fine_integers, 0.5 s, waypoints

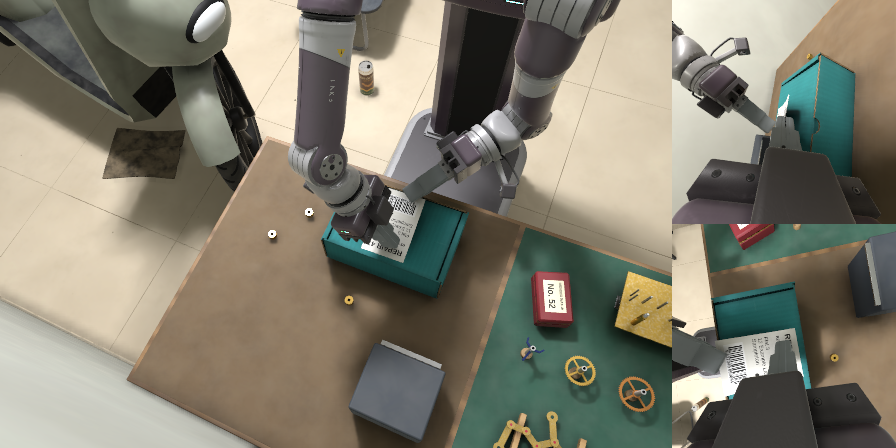R 562 6 115, -1 46 -89, 100 2 -1, 0. L 469 13 120, 76 -58 -28, -35 0 -94, 0. Base. Camera 879 135 926, -35 -25 -91, -41 91 -9
56235,646,11462,-19380,-19654,-4655,0,46855,1299,11960,-11883,18867,-15639,7,0,0,0

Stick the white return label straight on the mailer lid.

56221,1080,9717,-19508,-19595,-4688,0,46787,1251,11684,-11905,18883,-15613,12,-8,0,-1
